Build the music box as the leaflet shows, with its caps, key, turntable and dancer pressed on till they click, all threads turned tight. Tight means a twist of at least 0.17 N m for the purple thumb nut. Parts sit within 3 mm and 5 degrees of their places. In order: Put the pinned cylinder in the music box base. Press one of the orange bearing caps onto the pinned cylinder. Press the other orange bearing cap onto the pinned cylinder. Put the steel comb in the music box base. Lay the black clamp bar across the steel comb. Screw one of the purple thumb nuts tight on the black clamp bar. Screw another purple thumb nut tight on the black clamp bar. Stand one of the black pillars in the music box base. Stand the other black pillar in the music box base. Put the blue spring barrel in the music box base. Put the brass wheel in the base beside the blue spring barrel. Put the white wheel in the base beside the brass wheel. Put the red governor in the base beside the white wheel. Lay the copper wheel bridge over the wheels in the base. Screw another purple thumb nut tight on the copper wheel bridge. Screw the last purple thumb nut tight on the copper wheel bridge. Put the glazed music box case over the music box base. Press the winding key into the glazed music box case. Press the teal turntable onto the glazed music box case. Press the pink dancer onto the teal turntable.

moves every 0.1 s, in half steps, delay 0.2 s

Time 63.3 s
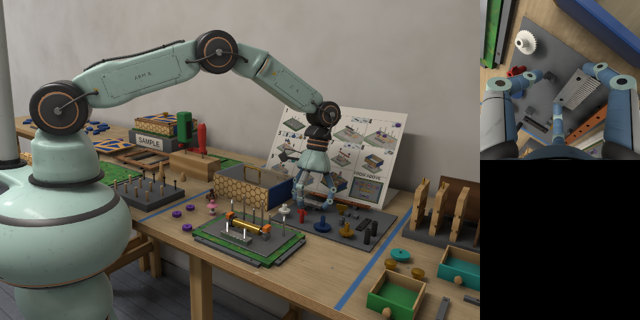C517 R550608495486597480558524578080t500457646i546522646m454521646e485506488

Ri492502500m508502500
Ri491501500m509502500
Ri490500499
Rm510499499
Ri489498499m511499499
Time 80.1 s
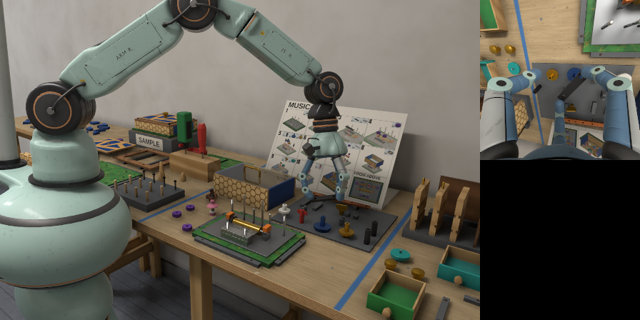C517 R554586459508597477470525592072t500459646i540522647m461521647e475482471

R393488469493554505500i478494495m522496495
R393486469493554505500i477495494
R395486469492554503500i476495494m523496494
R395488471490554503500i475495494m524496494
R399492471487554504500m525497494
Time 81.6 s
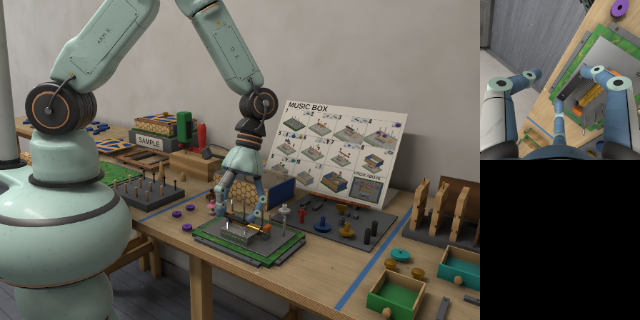C517 R497593443477592469556538574071t500459646i540521647m461520647e460464466

Ri466494490m532496490
Rm533496490
Ri465493489
Ri464493489m534496489
Ri463493489m535496489
Ri463493488
Ri462493488m536496488
R504504502498496502500i461493487
R505508505496492501500m537496487
R505510505496492501500i460493487m538496487
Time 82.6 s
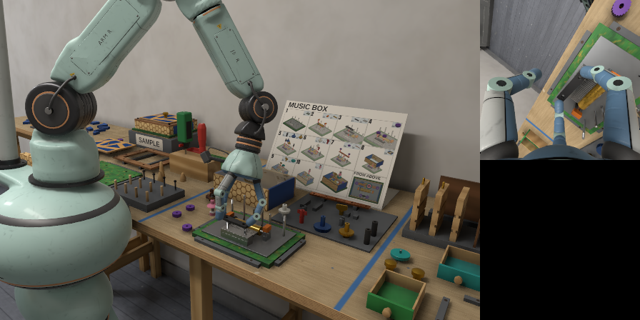C517 R497594443478592469555538574071t500459646i540521647m461521647e461465466

R504510502498494502500i459492486
R502510500m539495486
R500510500i458492485
Ri457492485m540495486
Ri457492484
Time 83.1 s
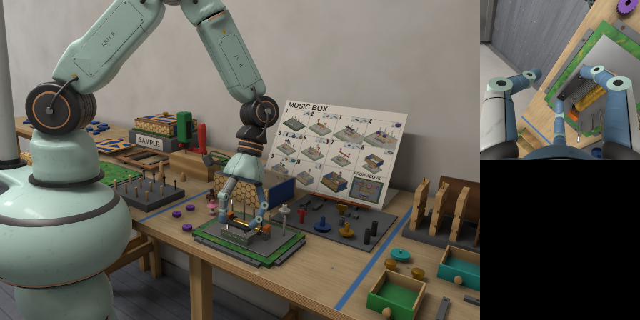C517 R499597444478591466551541576071t500459646i540521647m460521647e463468468

Ri456492484m541495485
Rm542495485
R500502498
R500506498
R500510500m543495484
R500512500i455493483
R500512500m544495484
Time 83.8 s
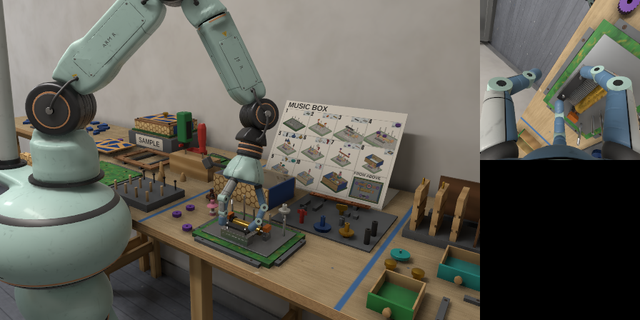C517 R498598444478591466551541576071t500459646i540521647m461521647e464468468

hold
Rm545495483
Ri455494483
Ri454494483m546495483
Rt500492500i460498486m540499486
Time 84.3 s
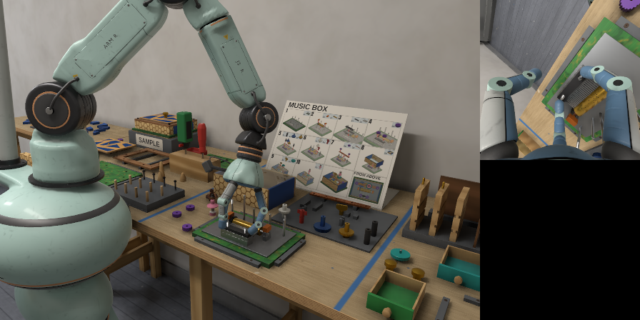C517 R498600444478591466551541576071t500459646i540521647m461521647e465469468

Rt500488500i463501489m537502488
Ri464501489m535502489
Ri465501489m534502489
Ri467501490m534502490
Ri468501490m533502490
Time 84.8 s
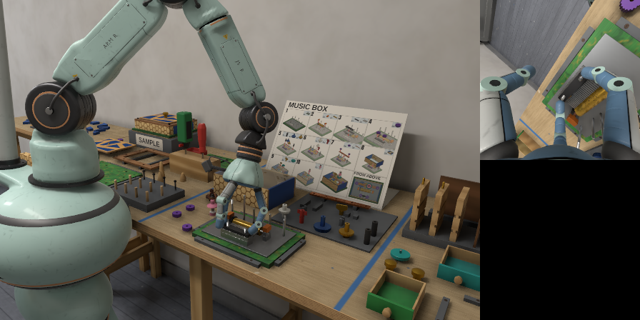C517 R498599444478591466551541576081t500448647i540524647m460524647e465469468

Ri469502491m532503491
Ri470502491m530503491
Ri471502492m529503492
Ri472503492m528504492
Ri473503493m527504493
Ri474503493m526504493
Ri475503494m525504494
Ri476503494m524504494
Ri477504495m523505495
Ri478504495m522505495
Ri479504496m521505496
Ri481504496m520506496
Rm519506496
Ri483505497m518506497
Ri484505497m517506497
Ri485505497m516506497
Ri486505498m515506498
Ri487505498m513506498
Ri488505499m512506498
Ri490505499m511506498
Ri491505499m510506499
Ri492505499m509506499
Ri493505500m508506499
Ri494505500m507505500
Ri495505500m506505500
Ri497504500m505505500
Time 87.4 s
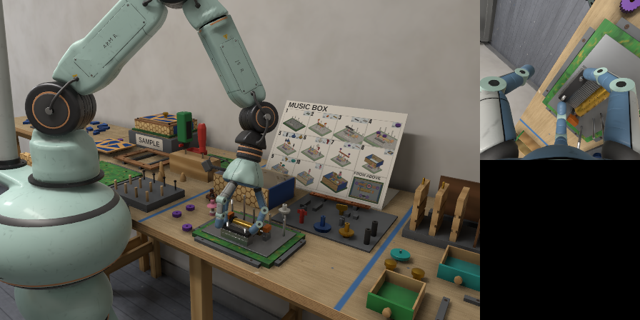C517 R498599444478591466551541576083t500447646i540527646m460527646e465469468

Ri498504500m502503500
Rm495498500
Ri501505500m491496500
Ri502505500m491495500
Ri503505500
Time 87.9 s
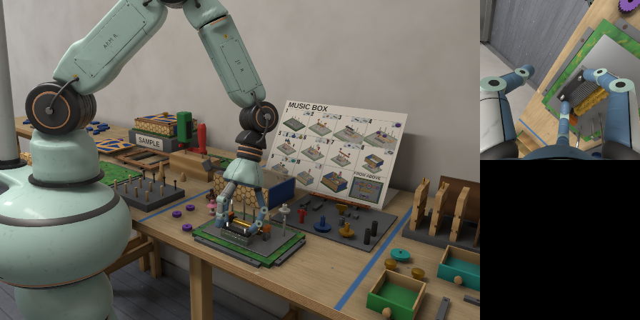C517 R498599444478591466551541576083t500447646i539528646m464532646e465469468

Ri505504500m497498500
R502500500i505504501
R500484500i504503501
R500464502i504499500
R495444509i502495500
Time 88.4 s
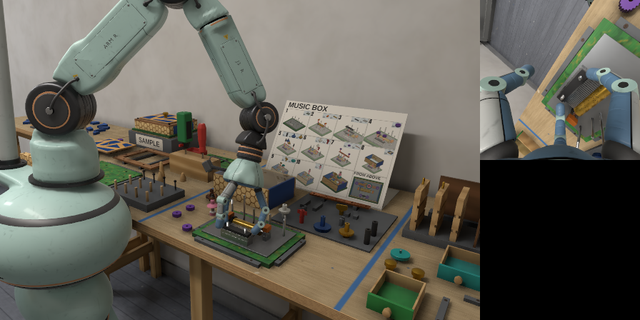C517 R498599444478591466551541576090t500447646i543531646m455527646e465469468

R489432521502496500500
R476446545509480505500i500496500
R465470570517464508500
R457488587521456509500
R454496593521456507500
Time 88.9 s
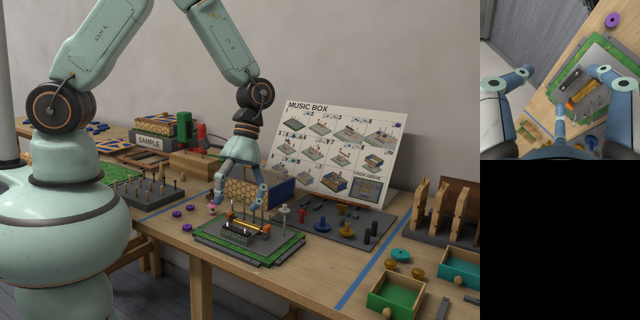C517 R496586449479592467546539580090t500447646i547527647m455527646e454461470

R452500599519454506500
R452500599520454504500
R452500599520454504500
R452500599520454504500
R454502597520454502500
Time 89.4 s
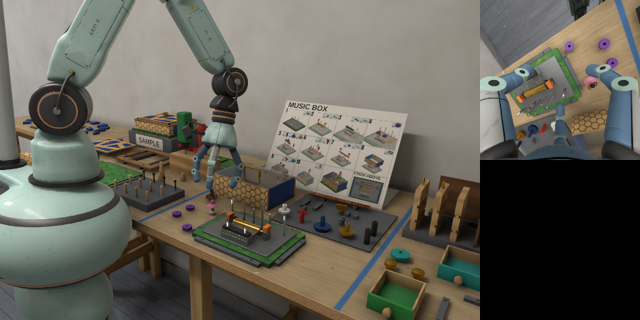C517 R484584475486596476506525597090t500447646i546526647m455527646e442454478

R454500599518452502500
R452500597516452500500
R452500599516452500500
R452502599516452500500
R456502597516454498500
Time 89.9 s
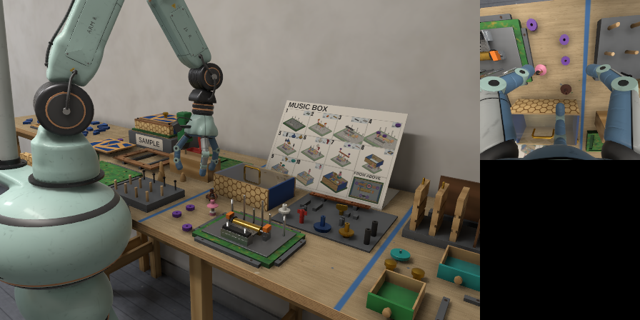C517 R471584501493599486462510592090t500447646i546526647m455527646e432451485

R458500594515456496500
R459500586513458496500
R468502567510468497500
R478504548508476499500
R489508527504486500500
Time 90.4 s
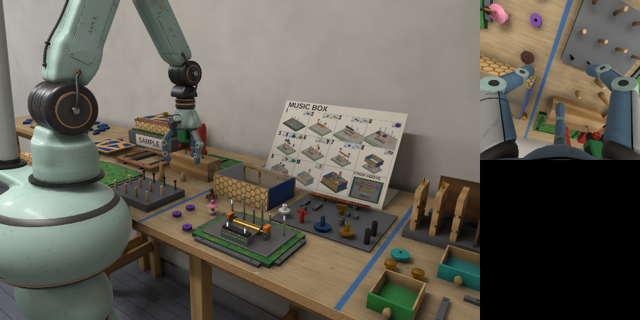C517 R459584527500600496428502569090t500447646i546526647m455527646e425451492

R494512513502494500500
R499510506
R500504502
hold
hold
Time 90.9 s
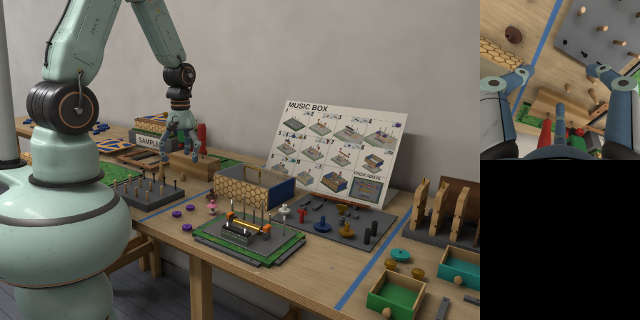C517 R456586534501600500420501560090t500447646i546526647m455527646e425452495

hold
B500503500
B500508500
B500512500
B500516500
B500519500
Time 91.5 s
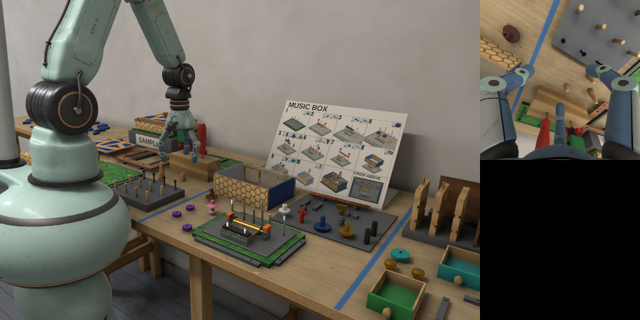C517 R454587535501600500420500560090t500447646i546526647m455527646e424452496

B499523500
B499526500
B500529500
B500531500
B500533499
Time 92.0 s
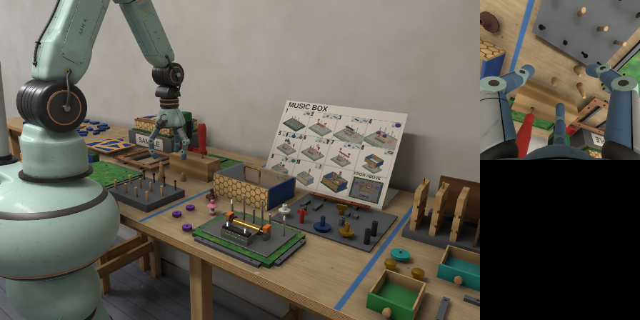C517 R444586542501600500420501560090t500447646i546526647m455527646e415452502

B499535499
B499537500
B499538500
B500539500
B500539500
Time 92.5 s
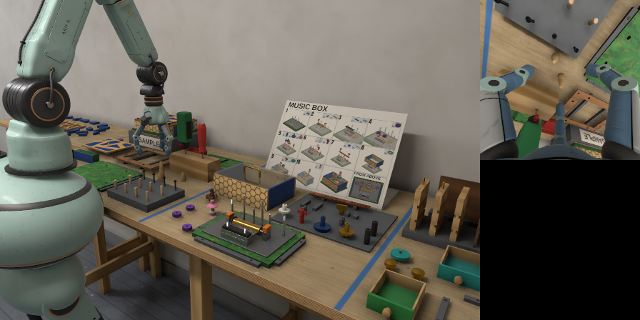C517 R429587553501600500420501560090t500447646i546526647m455527646e400452513

B500538500
B499537500
B499537500
B500536500
B500533500
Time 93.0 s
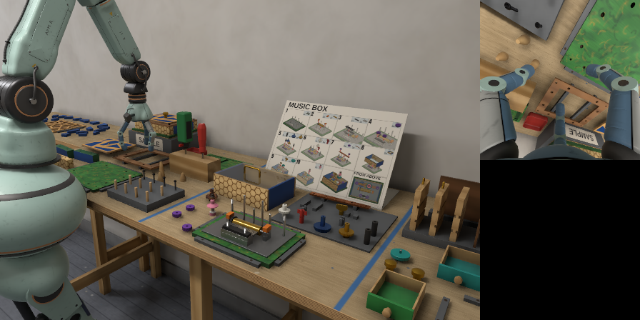C517 R413587566501600500420501560090t500447646i546526647m455527646e384452526

B500531499
B499528499
B499526500
B500523500
B500519500
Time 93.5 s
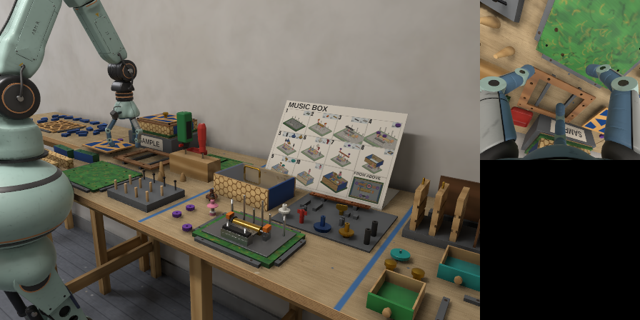C517 R399587576501600500420501560090t500447646i546526647m455527646e369452536

B500516500
B500512500
B500508500
hold
hold
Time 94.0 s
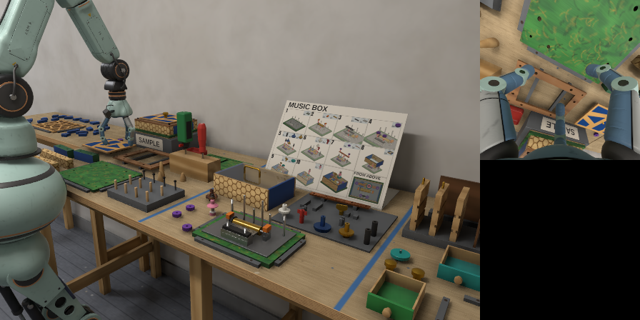C517 R392587581501600500420501560090t500447646i546526647m455527646e361452542

hold
hold
hold
hold
hold
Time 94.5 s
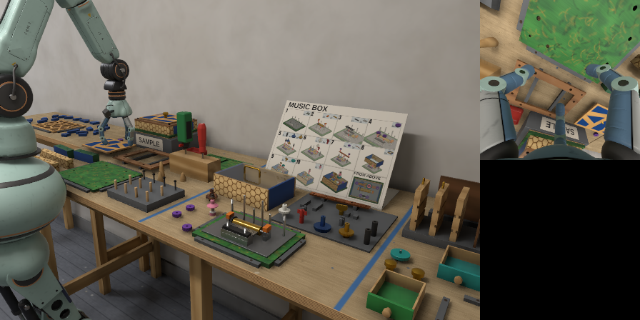C517 R392587581501600500420501560090t500447646i546526647m455527646e361452542

R500482502t500502500i498499500m502498500
R497462508500498500500t500512500i490494500m511493500
R491448527500490500500i490494500
R484446548500480500500t500512500i490494500m510494500
R477464574500468500500t500512500i489494500m510494500
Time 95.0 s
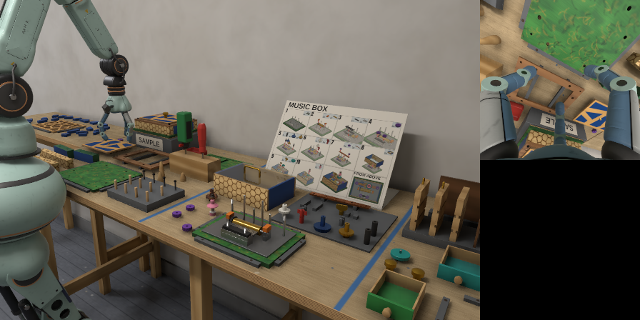C517 R391581583501600500419501559078t500454647i542524647m460523646e359451540

R468486595500458500500t500512500i489494500m510494500
R465498605500454502500t500512500i489494500m510494500
R465500605500454502500t500502500i498499500m501499500
R465500605502454500500t500505499i493496498m506497499
R465500608502454500500t500501500i498499500m501500500
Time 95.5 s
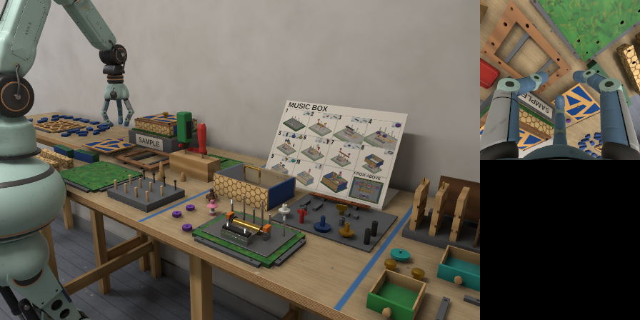C517 R383574605501600499404501528043t500472647i527515647m474515646e355453546

R465500607502454500500t500506498i492496497m507496498
R465502605500456500500t500502501i498499501m502499501
R465502605500456502500t500503499i497498499m503498499
R465500607502454502500t500500501i501500501m500500501
R465500607502454500500
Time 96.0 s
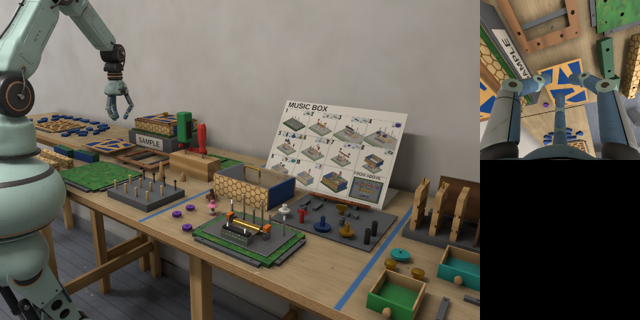C517 R374574634501600499401501485033t500475646i521512646m478513646e354462564

R465500605502456500500t500499501
R465502607502454500500
R467506605502454500500
R468516597502452500500
R471528585502454500500
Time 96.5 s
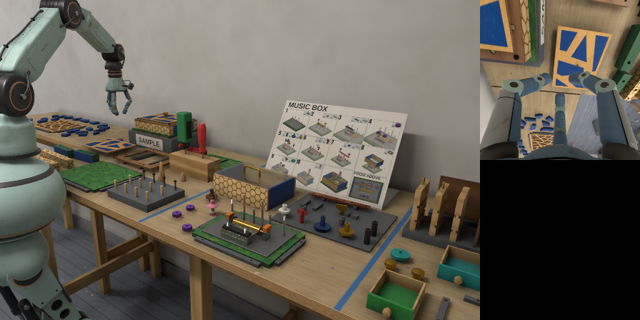C517 R364575663501600499416500445034t500475647i522512646m478513646e350478581

R478534566502464500500
R486538547502478500500
R492544533502490500500
R493552527
R494556519
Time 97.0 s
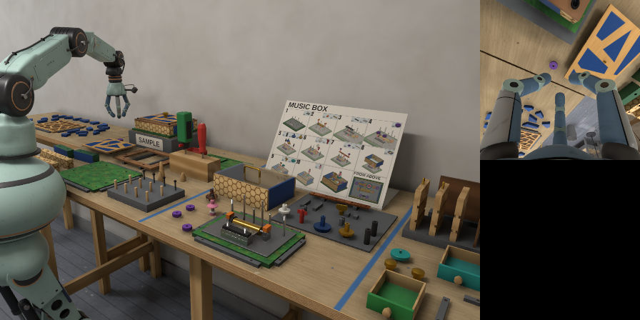C517 R358583681501600499438500421034t500475647i522512646m478513646e347502596

R496554514
R499544508
R500532502
R500518500
hold
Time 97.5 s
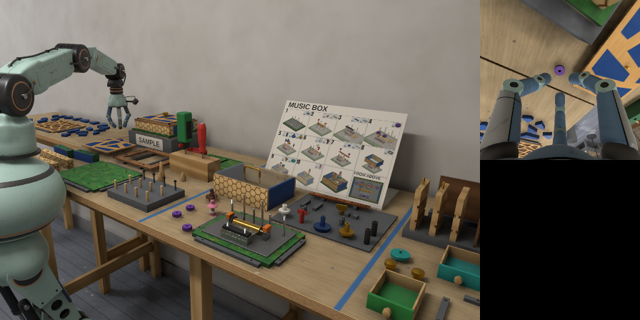C517 R357597685501600500438501421034t500475647i522512646m478513646e347516600

hold
hold
hold
R498512500
R496528501
R496542501
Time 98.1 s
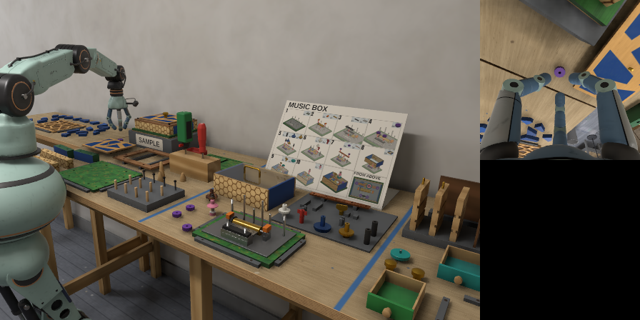C517 R357598685501600500438501421034t500475647i522512646m478513646e347516601

R496548501
R496544501
R498534502
R500524500
R500518500
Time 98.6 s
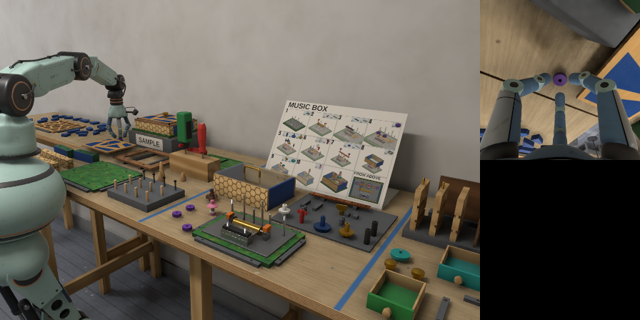C517 R355609685501600500438501421034t500475647i522512646m478513646e346523602

R500510500
hold
hold
hold
Rt500506499i496498500m504498500
Rt500506499
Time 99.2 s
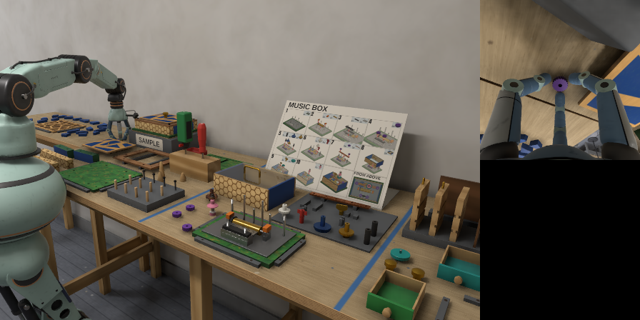C517 R355612685501600500438501421034t500475647i522512646m478513646e346525602

Rt500505500m504498500
Rt500504500i496498500m504498500
Rt500504500m504498500
Rt500502500i501500500m504497500
Ri499499500m501499500
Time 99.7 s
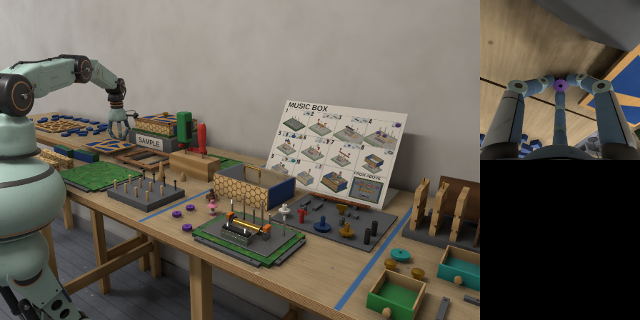C517 R355612685501600500438501421023t500481646i518510646m483510647e346525602

Rt500505498i493495497m506496497
Rt500509496i487492494m511494494
hold
hold
Rt500509496
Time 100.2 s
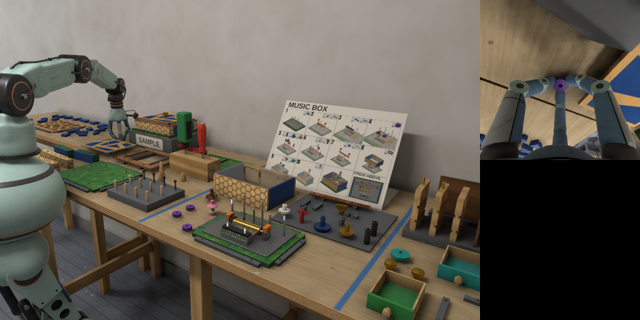C517 R355612685501600500438501421020t500483646i517510646m485509646e346525602

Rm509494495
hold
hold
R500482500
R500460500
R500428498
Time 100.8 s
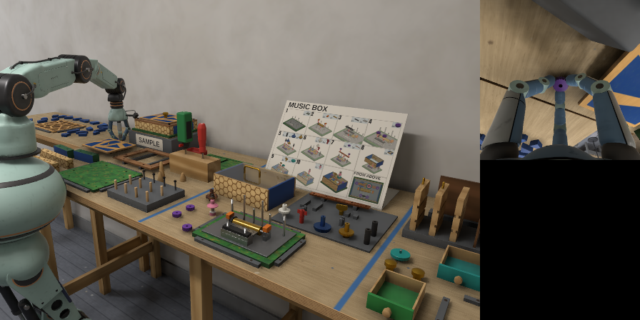C517 R355612685501600500438501421020t500483646i517510646m485509646e346525602

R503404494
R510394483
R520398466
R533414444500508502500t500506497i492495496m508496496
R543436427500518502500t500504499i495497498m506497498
